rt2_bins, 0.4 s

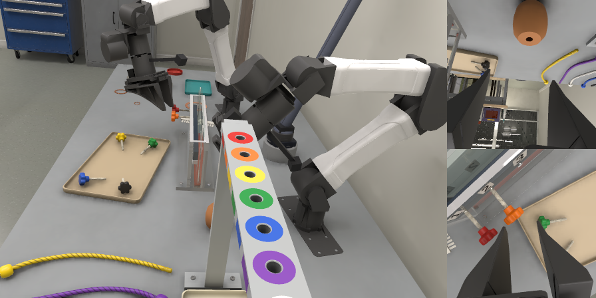R 326 -86 128, -23 25 -94, 63 77 5, 38. L 261 275 121, 62 -11 -77, 25 97 6, 75. Camera 471 832 510, -29 -83 -48, -96 28 11

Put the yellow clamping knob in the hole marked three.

0 140 123 125 136 135 76 126 128 128 128 128 128 128 0
